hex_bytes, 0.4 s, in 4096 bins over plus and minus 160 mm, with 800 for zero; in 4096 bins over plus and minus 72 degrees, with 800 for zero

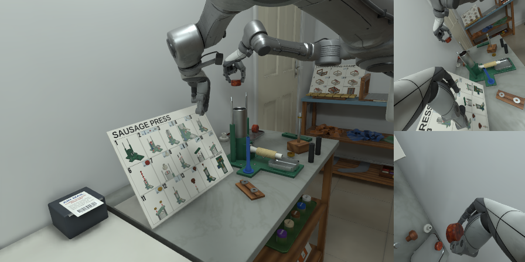R 166 132 1178, 18 91 38, -89 -2 46, 27, tips 13 19 134, 16 77 135, 7 48 68, -11 46 60. L 9 180 768, 0 100 0, -21 0 -98, 20, tips 16 -25 122, 17 -76 123, 7 -47 80, -11 -43 71. Base. Camera 1202, -2 30 96, 100 7 0

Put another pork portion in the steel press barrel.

B616445FC8558008BDE23800800800800800800800800800800800800800800800800800800D03800800800800800800800800800800800800800800800
